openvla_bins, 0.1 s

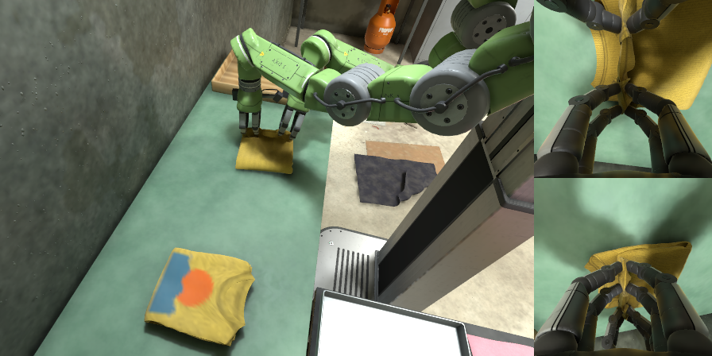R 61 -143 918, -29 74 60, -8 61 -79, 1, tips 18 -6 147, 18 11 148, -18 10 148, -18 -8 147. L -50 -154 919, -2 63 77, -10 77 -63, 2, tips 19 9 148, 18 -10 147, -18 -8 148, -18 9 147. Base. Camera 1455, 7 -65 -76

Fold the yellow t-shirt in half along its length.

128 129 130 128 128 128 0 128 128 128 128 128 128 128 128 128 128 128 128 128 129 130 128 128 128 0 128 128 128 128 128 128 128 128 128 128 128 128 128 128 128
